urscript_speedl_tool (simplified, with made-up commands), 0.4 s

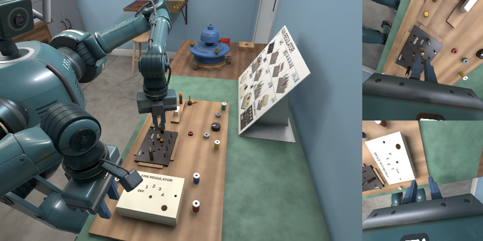R -158 406 219, 0 100 0, -20 0 -98, 30. L -81 454 509, -1 100 -1, 99 1 14, 10. Base. Camera 548, -2 65 76, 100 3 0

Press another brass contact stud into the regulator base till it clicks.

right: speedl(in_tool([0.000, 0.000, 0.000, 0.00, 0.00, 0.00]), a=5)
right: rq_move(186)
left: speedl(in_tool([-0.041, -0.002, 0.080, 0.00, 0.00, 0.00]), a=5)
left: rq_move(254)
set_base([0.000, 0.000, 0.000])
